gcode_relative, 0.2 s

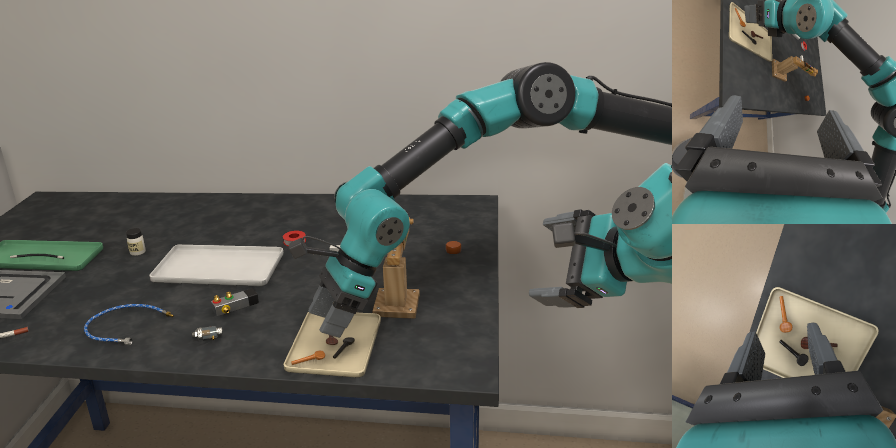R 817 150 78, 49 22 -84, 40 -92 0, 54. L 480 284 252, 68 -61 -41, -26 -72 64, 94. Camera 653 1176 741, 12 -90 -43, -99 -9 -8

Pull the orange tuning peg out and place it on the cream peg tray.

T1 G91 G1 X-15.5 Y-6.5 Z20.5 A1.1 B-1.7 C-0.1 S89.8
T2 G91 G1 X-0.1 Y0.0 Z0.0
